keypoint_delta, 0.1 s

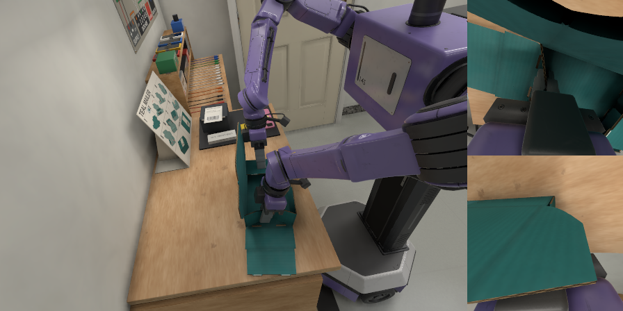R 2 569 584, 0 97 -26, -3 26 97, 53. L -4 624 403, -28 96 -4, -8 1 100, 8. Base. Camera 642, -10 67 73, 99 15 0

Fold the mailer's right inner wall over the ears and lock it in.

R498502499500499501500499501 L497498498497500518499501489 B500500500
